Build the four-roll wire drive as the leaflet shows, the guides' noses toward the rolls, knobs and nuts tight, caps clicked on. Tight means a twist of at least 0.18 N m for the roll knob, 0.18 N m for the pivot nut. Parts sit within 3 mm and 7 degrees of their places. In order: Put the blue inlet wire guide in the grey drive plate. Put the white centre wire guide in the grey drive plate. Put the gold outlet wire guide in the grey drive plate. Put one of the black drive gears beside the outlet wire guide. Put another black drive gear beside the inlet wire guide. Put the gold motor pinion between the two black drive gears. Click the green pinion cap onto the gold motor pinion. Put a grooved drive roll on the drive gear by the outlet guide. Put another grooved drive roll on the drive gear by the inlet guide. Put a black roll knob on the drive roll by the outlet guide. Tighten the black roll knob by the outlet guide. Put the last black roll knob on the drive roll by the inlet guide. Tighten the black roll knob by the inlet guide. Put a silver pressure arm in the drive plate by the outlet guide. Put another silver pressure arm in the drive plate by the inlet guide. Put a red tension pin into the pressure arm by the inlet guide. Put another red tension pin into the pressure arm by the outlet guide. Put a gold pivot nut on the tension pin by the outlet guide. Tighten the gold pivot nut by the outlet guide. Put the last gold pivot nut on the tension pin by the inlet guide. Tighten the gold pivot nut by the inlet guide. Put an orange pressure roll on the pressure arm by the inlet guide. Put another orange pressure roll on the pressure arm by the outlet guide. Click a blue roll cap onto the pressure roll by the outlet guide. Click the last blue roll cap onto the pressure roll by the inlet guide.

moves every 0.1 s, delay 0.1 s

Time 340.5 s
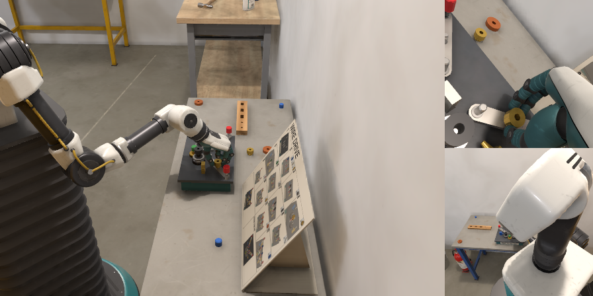C535 R494703524500600502598500521019t516530624i524565626m506564626r490541557l479541551e402669478

R499498500498550499500t500506498m500496498
R499497501498527499500i499496499r500501500
Rt502510497i499494499m499495498
Ri500495499
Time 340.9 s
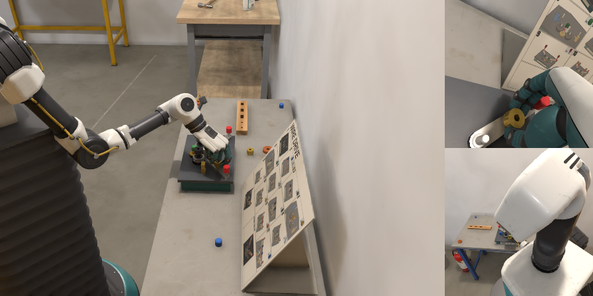C535 R494703525502600501590499457020t515529624i523564625m507563625r490543556l478542551e402667493

hold
R499498500t502508498i499496499m500497499
R499498500500498500500t500503500i499499500m500499500
R499498500500496500500t500499500i499501500m500502500
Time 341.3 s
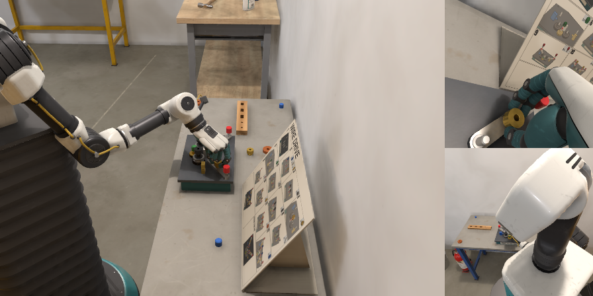C535 R494703524502600500590499456019t515529624i524564625m506562625r490543556l478542551e402666494

R499498500500493500500t500497500i500503500m500504500
R498498500500488500500t500497500i500503500m500504500
R498499500500469500500
R499499500500451500500m500502500r500499502l500499501
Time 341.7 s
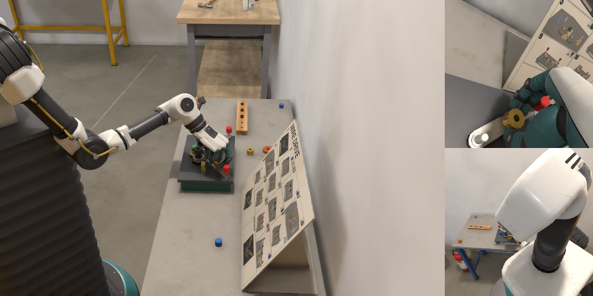C535 R494703525501600500594499465025t515526624i523567625m506566625r490543556l478542551e402667492

R499498499501442500500i500501500r500498504l500499503
R499497500501442500500m501501500r500497504l500499503
R499498500501443500500r500499505l501499506
R499498501501444500500r500500504l501499504
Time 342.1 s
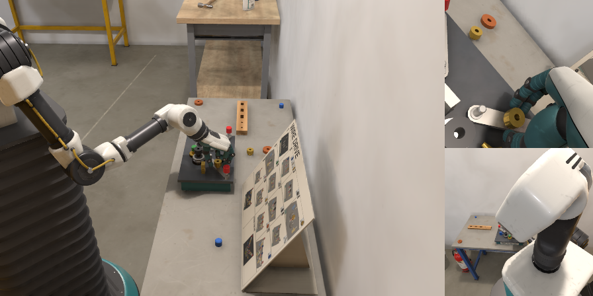C535 R494703524500600501593499536028t515525625i523568625m506568625r490541560l478540554e403669475

R499498501501445500500m500501500r500500504l501499504
R499497501501446500500l500500502
R499497500501446501500r500500502
R499497500501446501500l500500501
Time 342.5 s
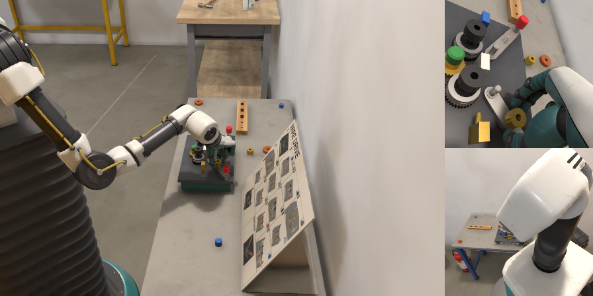C535 R494703524500600500543500590029t515525625i523568625m506569625r490540565l479539559e416662463

R500497501501446501500
R500497501501452501500
R498497502501460501500
R498497501500466500500
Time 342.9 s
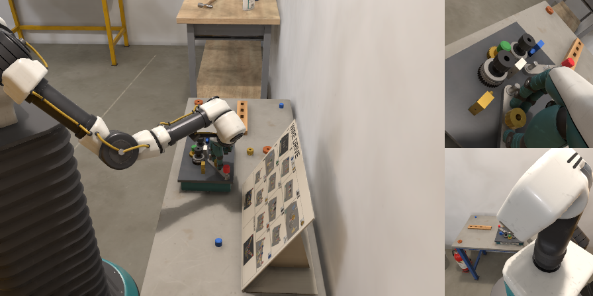C535 R494703524499600500473499596029t515525625i523568625m506569625r490540566l478539560e430651474

R498497500500468500500
R498497500500475500500
R497497500500487500500
hold
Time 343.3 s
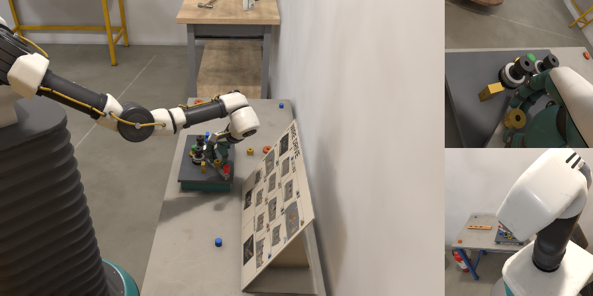C535 R494703524498600501438499578029t515525625i523568625m506569625r490540566l478539560e439640488

hold
hold
R498498500500502500500t500506500i500495500m500496500
R498498501500504500500
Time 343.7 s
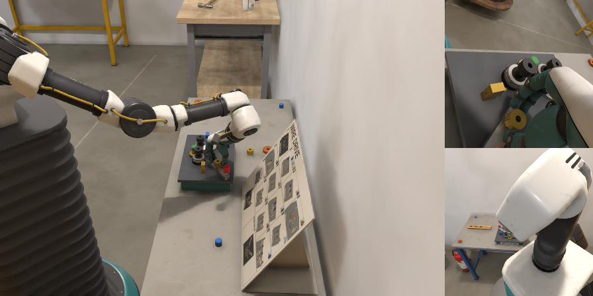C535 R494703524499600500433499574029t515525625i523568625m506569625r490540566l478539560e439639489

R498498500500507500500i500495500m500495500
R498498500500511500500t500503499i500499500m500500499
R499499500500521500500t501509497i500497499m500498499r500500498l500500498
R498499500500531500500t502514496i499495498m500496498r500500497l501500497
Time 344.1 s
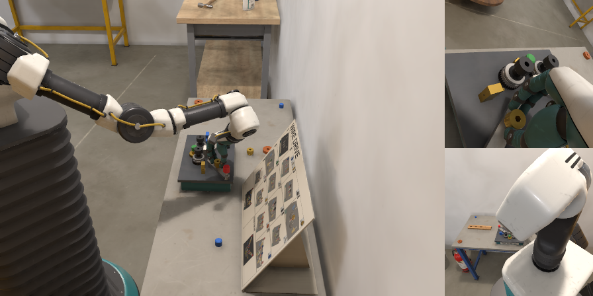C535 R494703524498600500438499578021t514528625i524564626m506565625r490540566l478539560e437642486

R497498500500537500500t502515495i499494497m500494498r500500497
R497498500500543500500t503516495i499492497r500500497l501501497
R498498500500548500500t504517495m499493498r500500497
R498498501500551499500i498491498r500500497l500500498
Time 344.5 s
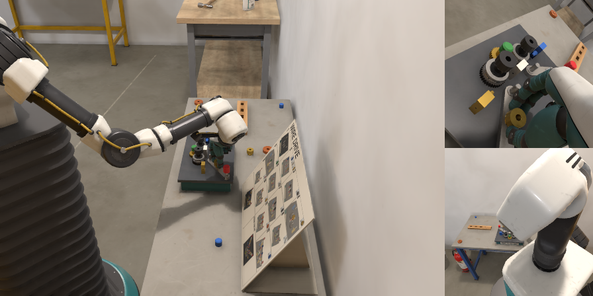C535 R494703524499600500476499597019t513531624i524564625m507565624r490540563l479539557e428653471

R498498501500553499500m500492497r500500497l500500498
R498498501500554499500l500500498
R498498501500554499500t504515495m500494497r500501497l500501498
R499498501499555499500t504514496m500494498l500501498
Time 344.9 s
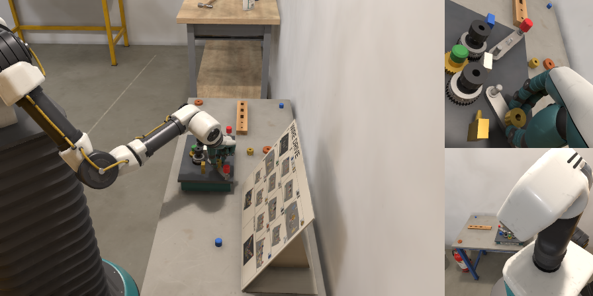C535 R494703524499600501554500584018t514531624i524564625m506565625r490540559l479540553e414663464

R499498501499557499500t504513496i499492497
R499498501499557499500t503513496m500495498r500501499l500501499
R499498500499559499500
R499498500498562500500r500502499
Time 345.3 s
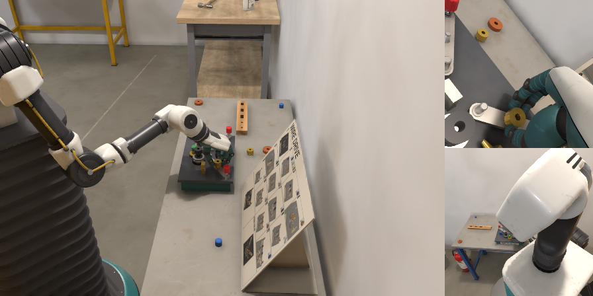C535 R494703524500600502597499523018t515531624i524564625m506565625r490541557l478541551e402669477

R499497501498552500500t502514496i498491498m500494498
R500497501498529499500t502515495
Ri498490497
R499497499i498491497m500495498
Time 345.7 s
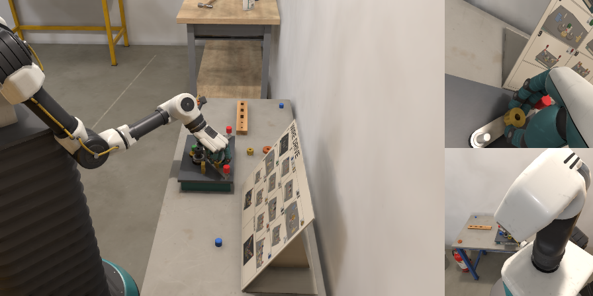C535 R494703525501600501592500460018t515531624i524564625m506564624r490543556l478542551e402667494

hold
Rt501512497i499494498m500497499
R499497500499498500500t500504499i500497499m500499499
R499497500500496500500t500499500i500501500m500501500
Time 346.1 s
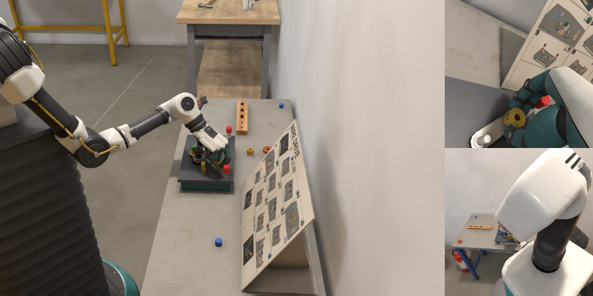C535 R494703525501600500590499457018t516530624i524564625m506564624r490543556l478542551e402667494

R499498500500494500500t500497500i500503500m500503500
R499498500500489500500t500497500i500503500m500503500
R499499500500471500500m500502500
R499499500500452501500r500499501l500499501
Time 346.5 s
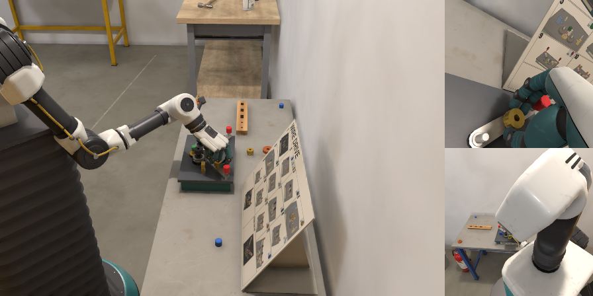C535 R494703525501600500594499465025t515527624i524567625m506567624r490543556l478542551e402667492

R498498499500443500500t500499500i500501500m500501501r500499502l500500503
R498497500501443500500t500499500r500498506l500499503
R498498500501444500500t500499500r500499504l501497504
R499498501501444501500l501498504
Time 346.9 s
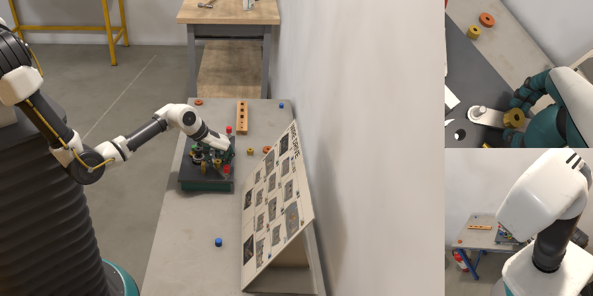C535 R494703524501600500594500534027t515526624i524568625m506568625r490542559l478541554e403669476

R499498501501444501500t500499500m500501500r500498503l500500502
R499498501501445501500r500498503l500500502
R499497501502446501500r500499503
R499497501502446501500l501500502
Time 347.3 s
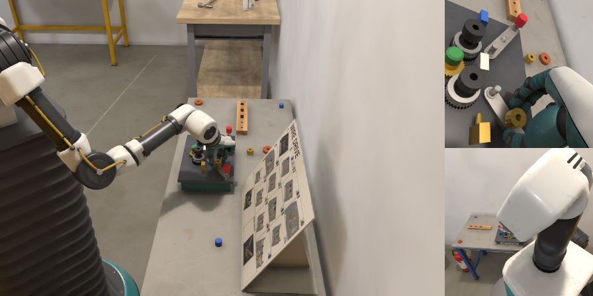C535 R494704524500600499545501589029t515525624i524568625m506569625r491539563l478539557e416662464

R500497501501447501500r500501501
R499497501501451501500r500501501
R498497501501459501500
R498498501501465501500
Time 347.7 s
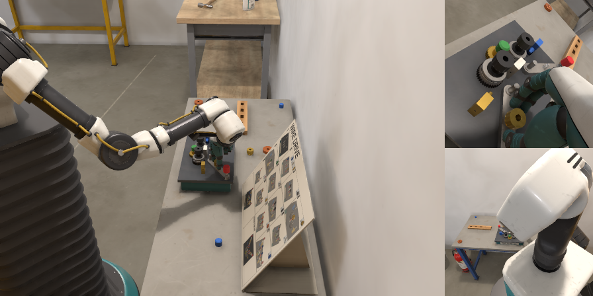C535 R494703524499600500475500597029t515525624i524568625m506569625r491540565l479539559e430652474

R498498500500468500500
R498496500500474500500
R497496500500486500500
hold
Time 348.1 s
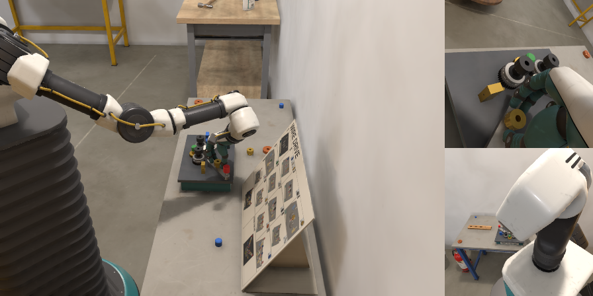C535 R494703525498600500436499577029t515525624i524568625m506569625r491540565l479539559e439640488

hold
R498498500
hold
hold
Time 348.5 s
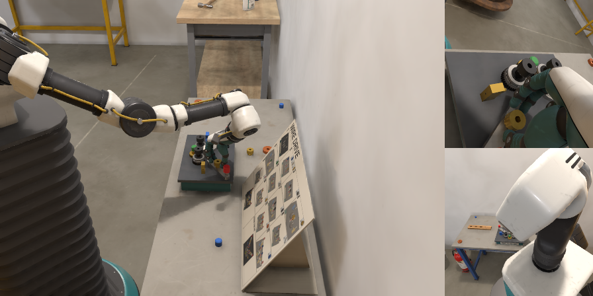C535 R494703524498600500433499574029t515525624i524568625m506569625r491540565l479539559e439639490

R498498500500502500500t500504500i500496500m500496500
R498498500500504500500m500495500
R498499499499507500500t500504500i500496500m500495500
R498499500500510500500i499500500m500500499
